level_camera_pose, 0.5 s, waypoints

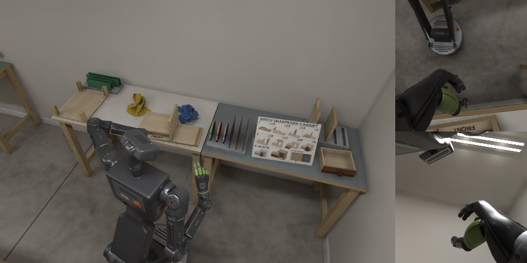R 3 1232 935, -22 -24 94, 5 -97 -24, 50, tips 15 14 124, 23 80 125, 6 79 125, -10 40 66, -21 39 60. L -377 1448 1258, -17 65 74, -7 -76 65, 20, tips 16 -30 123, 23 -65 125, 6 -65 124, -10 -40 65, -21 -39 59. Base. Camera 1528, 1 71 70, 100 -1 0
R501808484478476594505403476050t500500500i500500500m500500500r500500500l500500500 L406862564483565574493424565020t500500500i500500500m500500500r500500500l500500500 B500500500

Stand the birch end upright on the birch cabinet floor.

R501808484477476594505403476051m501500500 L421820566496585552446454570032t499507501i501495501m500495501r500500502l500500501
